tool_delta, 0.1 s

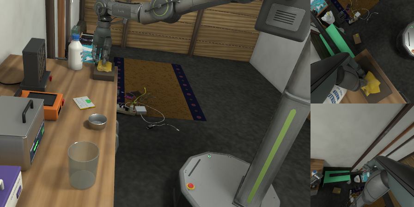R 52 -360 1466, 0 100 0, -87 0 50, 114, tips 18 -13 147, 25 124 148, 5 125 149, -15 125 145, -33 123 122. L -162 513 1220, 7 73 -68, 6 -69 -73, 0, tips 18 -45 149, 24 -62 150, 5 -61 151, -15 -58 145, -32 -60 130. Camera 1365, 8 50 86, 99 -17 0

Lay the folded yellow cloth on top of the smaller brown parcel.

R500500500t500500500 L499498498501500500500t503468486i499516493m501511494r500500500l500499500
